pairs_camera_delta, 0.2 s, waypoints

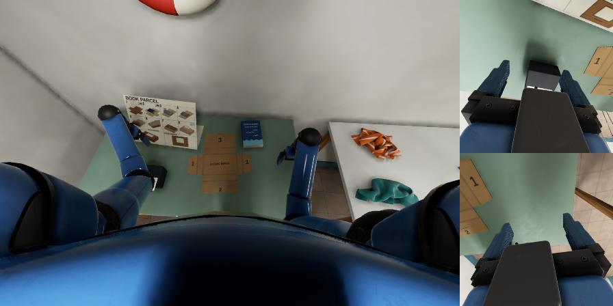R 291 47 794, 0 46 89, 100 4 -2, 94. L -478 -51 845, 0 46 89, 100 3 -2, 94. Base. Camera 923, 0 -46 -89

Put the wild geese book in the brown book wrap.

R: position x=+0 y=+0 z=+0 | L: position x=+0 y=+0 z=+0 | base forward=+23 left=-3 turn_left=-5.1
